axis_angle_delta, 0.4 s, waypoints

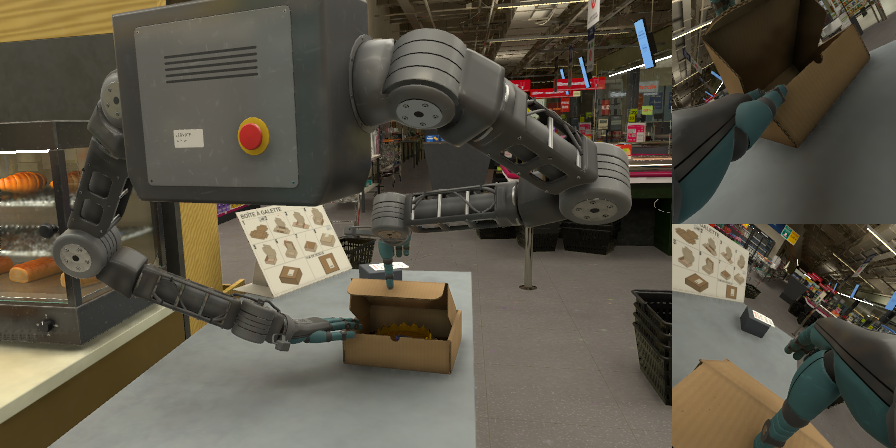R 446 -45 1034, 36 10 -93, 90 24 37, 96, tips 15 -13 123, 21 106 124, 4 106 126, -12 106 122. L 358 74 833, 39 -18 -90, -80 41 -43, 30, tips 56 -104 74, 27 -143 97, 3 -155 100, -15 -144 99. Base. Camera -685 -467 1344, 88 44 -17, 44 -90 -4

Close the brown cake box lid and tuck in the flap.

right position: -0.1 0.0 -0.1; rotation: -0.36 0.93 -0.04 1.0; thumb: 0.0 0.0 0.0; middle: 0.0 0.0 0.0; ring: 0.0 0.0 0.0
left position: -0.6 0.7 0.2; rotation: 0.30 0.94 -0.17 2.5; gripper: 2.8; thumb: 0.0 0.0 0.0; index: 0.0 0.0 0.0; middle: -0.1 0.7 0.8; ring: 0.3 1.4 1.2
base: 0.0 0.0 0.0
